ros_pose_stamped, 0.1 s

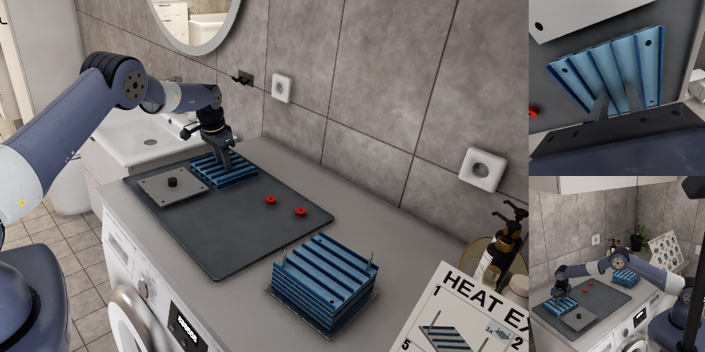R 639 413 43, 25 5 -97, -20 98 0, 32. Base. Camera 239 -547 618, 42 75 -51, 88 -47 5
pose: {position: {x: 0.6386, y: 0.4128, z: 0.0432}, orientation: {x: -0.102, y: 0.987, z: 0.012, w: 0.127}}
gripper: {position: 0.0317}
base: {forward: 0.0000, left: 0.0000, turn_left: 0.000}

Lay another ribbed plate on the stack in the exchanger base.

pose: {position: {x: 0.6391, y: 0.3876, z: 0.0660}, orientation: {x: -0.102, y: 0.987, z: 0.012, w: 0.127}}
gripper: {position: 0.0003}
